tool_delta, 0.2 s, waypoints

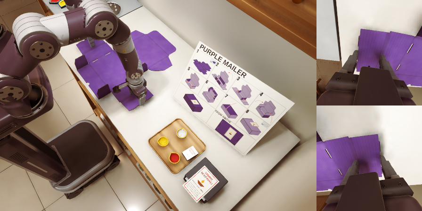R -104 888 551, -3 100 4, 61 5 -79, 65. L -392 889 924, 3 100 -3, 61 -5 -79, 65. Base. Camera 917, -1 87 49, 100 1 0

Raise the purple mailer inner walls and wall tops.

R500494493502500500498 L500506493498500500498
